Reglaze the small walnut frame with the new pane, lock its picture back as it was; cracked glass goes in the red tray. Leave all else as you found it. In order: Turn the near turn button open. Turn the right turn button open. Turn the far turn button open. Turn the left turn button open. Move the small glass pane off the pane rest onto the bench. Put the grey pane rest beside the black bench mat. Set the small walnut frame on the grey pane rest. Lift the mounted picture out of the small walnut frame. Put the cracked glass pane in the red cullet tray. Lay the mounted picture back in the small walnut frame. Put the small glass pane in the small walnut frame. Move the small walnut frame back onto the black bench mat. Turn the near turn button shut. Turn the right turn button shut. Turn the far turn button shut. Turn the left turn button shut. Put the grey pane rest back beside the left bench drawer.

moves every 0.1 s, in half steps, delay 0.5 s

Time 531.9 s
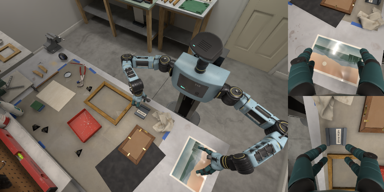C560 R477728366500600500445500416044t518470631i519530631m481530631r481470631e456696436 L567728272446583514525500597112t519566631i519434631m481434631r481566631e662693303

done
